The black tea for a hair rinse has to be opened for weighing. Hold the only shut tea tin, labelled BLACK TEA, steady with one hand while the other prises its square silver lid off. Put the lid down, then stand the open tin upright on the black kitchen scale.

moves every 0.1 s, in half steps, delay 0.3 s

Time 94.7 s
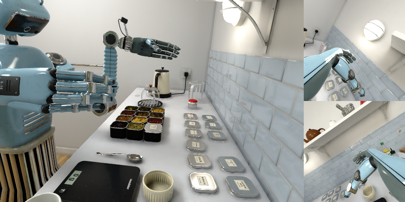C518 R464529349544528585590488457108t516523626i525655627m507655627r489656622l472656603e340522301 L518511451573526436434499425108t516477626i525345627m507345627r489344622l472344603e447574448

hold
R499494502e498504499 L499494502e497494488
R497480500e500506497 L497478500e488476466
R497464500e499500494 L497462500e481458456
R497452500e502492494 L497452500e481446458
R499446502e504488495 L499448502e484440461
R500450500e505490496 L500450500e485444466
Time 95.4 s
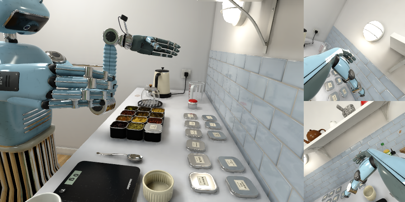C518 R464526349544528585590488457108t516523626i525655627m507655627r489656622l472656603e340522301 L518507451572526436434499425108t516477626i525345627m507345627r489344622l472344603e446571445

R501456498e505496496 L500458500e485450474
R500460500e508502496 L500462500e484454475
R500468500e510514497 L502468501e479458474
R500482500e512528501 L502482501e476468475
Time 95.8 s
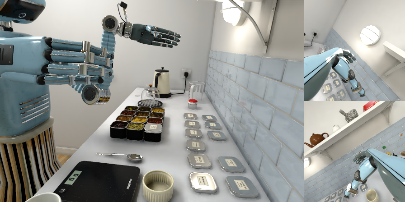C518 R464515349544528585590488458108t516523626i525655627m507655627r489656622l472656603e341520300 L518496451572526436434499425108t516477626i525345627m507345627r489344622l472344603e443558436

R502494501e512534501 Le484486481
Re507520500 L500500500
hold
hold
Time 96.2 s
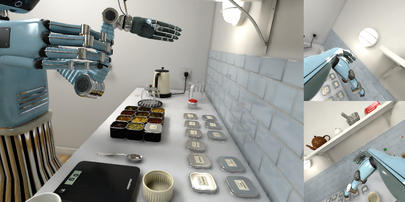C518 R464509349544528585590487458108t516523626i525655627m507655627r489656622l472656603e343523300 L518490451572526436434499425108t516477626i525345627m507345627r489344622l472344603e438549431

R497498500
hold
Lr500508502l500501501
Lr499536503l502522513
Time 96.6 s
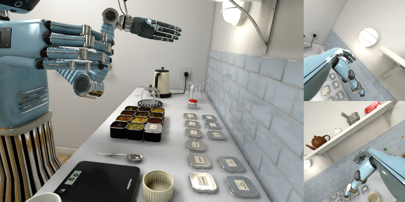C518 R464509349544528585590488458108t516523626i525655627m507655627r489656622l472656603e344526300 L518491451573526436434499425108t516477626i525345627m507345627r489344622l472344603e438549430

Li501500500r500573484l506564512
Lr501579460l508589482
Lr501554449l505569451
Lr500521467l502532449
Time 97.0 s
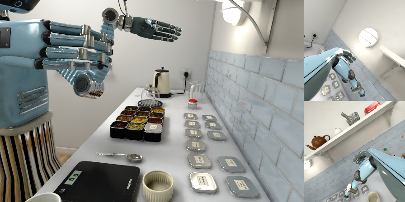C518 R464509349544528585590488457108t516523626i525655627m507655627r489656622l472656603e344526300 L518491451573526436434499425108t516477626i525345627m507345627r488367626l473357612e438549430

Lr501505485
Lr501502496l502500495
Lr501500497l501500497
Lr501500498
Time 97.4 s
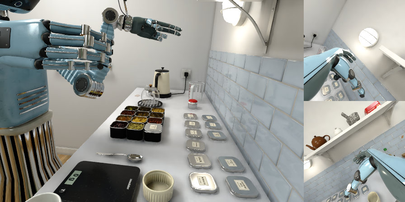C518 R464509349544528585590488457108t516523626i525655627m507655627r489656622l472656603e344526300 L518491451573526436434499425108t516477627i526345627m507345627r489436576l479439568e438549430

Rr500492502l500499501
Rr499464503l502478513 Ll501500499
Ri501500500r500427484l506436512
Rr501421460l509411482
Rr501446449l505431451
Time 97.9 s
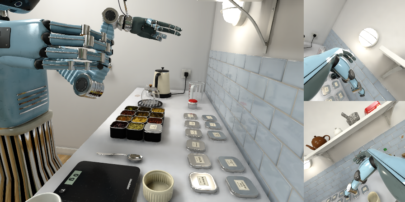C518 R464509349544528585590488457108t516523626i525655627m507655627r489651624l472655604e344526300 L518491451573526436434499425108t516477626i526345627m507345627r491437572l479439563e438549430

Rr501479468l502469451
Rr501495485l501494475
Rt500500499r501498495
Rr501499497l502500497
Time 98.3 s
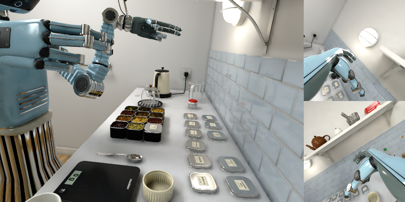C518 R464509349544528585590488457108t516522627i526655627m507655627r489566581l479562581e344526300 L518491451573526436434499425108t516477626i526345627m507345627r491437572l479439563e438549430

Rr500500497l502500497 L500506500502500501500
Rt500499500 L497520498506502505500e502518521
Rr500500499l501500498 L496536495513504510500e503532542
Rl500500498 L496554495519504514500e501542556
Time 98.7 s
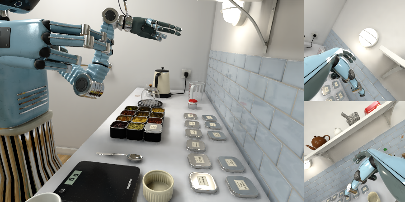C518 R464509349544528585590488457108t516524626i526655627m507655627r491563573l479561566e344526300 L518491451573526437434499425108t516477626i526345627m507345627r491437572l479439563e438549430

L494568491524506518500e500548567
L494578488527508520500e497548580
Rl501500499 L494582488529508522500e497544590
L492582487530506520500e496536595
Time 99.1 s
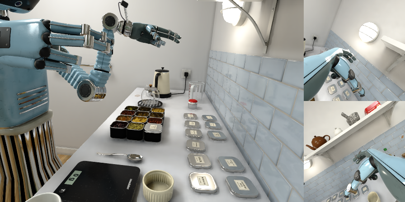C518 R464509349544528585590488458108t516523626i526655627m507655627r491563571l479561564e344525300 L517501449569540439433503426108t516477626i526345627m507345627r491437572l479439563e438555437

L492582487530506520500e496526595
L494584485530506523500e496514589
L495584486532506521500e490514563
L494584488530506520500e482518534
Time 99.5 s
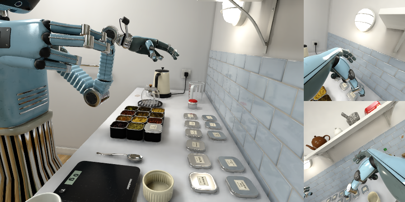C518 R464509349544528585590487458108t516523626i526655627m507655627r491563571l479561563e344526300 L515520447559562448429509430108t516477626i526345627m507345627r491437572l479439563e437565456

L492586484530504520500e480520517
L493584482531504518500
L495584484531504518500
L492582484531502518500
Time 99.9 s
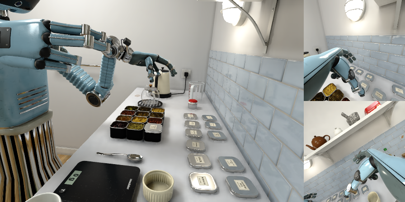C518 R464509349544528585590488457108t516523626i526655627m507655627r491563571l479561563e344525300 L513540444547581464425514435108t516477626i526345627m507345627r491437572l479439563e434569470

L490580483531500516500
L492580481532502514500e489508502
L491580478531502516500e491506498
L488582479529500514500e490508490
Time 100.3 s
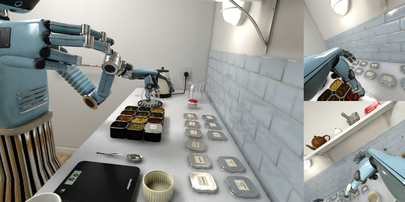C518 R464509349544528585590488457108t516523626i526655627m507655627r491563571l479561563e344525300 L511559441535593485422519440108t516477626i526345627m507345627r491437572l479439563e430573472

L488572479524500511500e491510486
L492552484517500508500e494506488
L494530491511500506500
L498512496
